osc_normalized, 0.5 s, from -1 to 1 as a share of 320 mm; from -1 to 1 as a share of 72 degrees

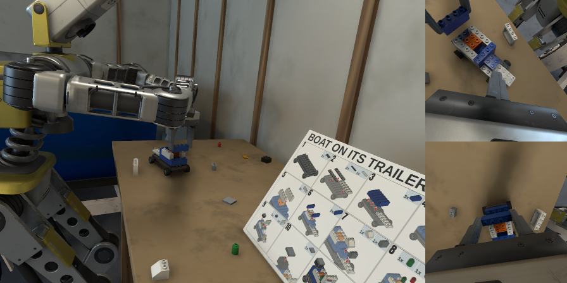R 409 68 112, 0 -1 -100, -91 -41 1, 62. L 379 213 92, -36 -49 -80, -81 59 0, 0. Base. Camera 301 -930 419, 21 94 -27, 98 -19 9

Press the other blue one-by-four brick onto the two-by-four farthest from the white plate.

[-0.001, 0.001, -0.026, -0.002, -0.007, 0.000, 0.05, -0.002, 0.001, -0.023, -0.001, -0.003, 0.000, 1.00, 0.000, 0.000, 0.000]
